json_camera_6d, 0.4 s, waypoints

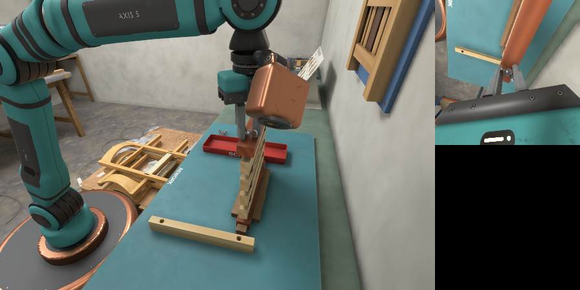R 64 -29 438, 5 84 54, 96 -19 20, 23. Camera 1270, -4 -84 -54
{"arm": {"position": [0.064, -0.029, 0.438], "rotation": [-0.271, -0.508, 0.818, 0.961, -0.188, 0.202], "gripper": 0.023}}

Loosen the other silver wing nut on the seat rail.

{"arm": {"position": [0.065, -0.029, 0.438], "rotation": [-0.743, -0.332, 0.580, 0.667, -0.427, 0.610], "gripper": 0.000}}
